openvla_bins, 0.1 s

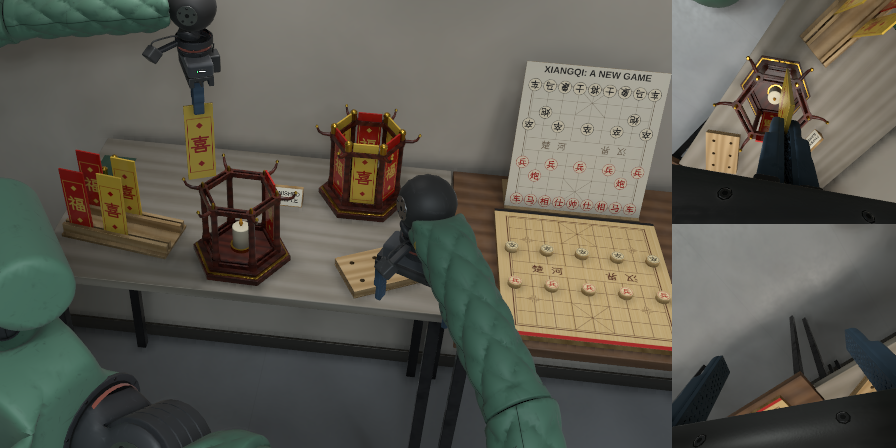R 126 133 1369, -4 78 62, -86 -35 38, 110. L -269 -229 1638, -5 78 63, -32 -61 73, 3. Base. Camera 1256, 4 -78 -63

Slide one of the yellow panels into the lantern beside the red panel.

128 128 128 128 128 128 255 140 129 126 128 117 119 0 128 128 128
